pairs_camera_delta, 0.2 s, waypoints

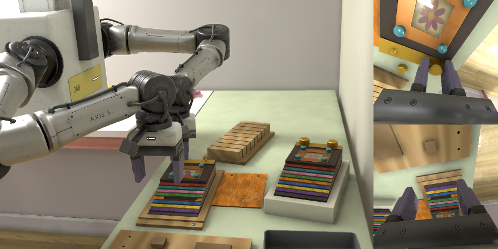R -56 100 951, 7 95 30, -97 -1 24, 70. L -20 77 1247, 7 95 30, -100 6 2, 25. Base. Camera 524, -6 -95 -30

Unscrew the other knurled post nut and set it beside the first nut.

R: position x=+0 y=+0 z=+0 | L: position x=+0 y=+0 z=+0 rotation rx=+0.2 ry=+3.0 rz=+0.9 grip=-25 | base forward=+0 left=+0 turn_left=+0.0
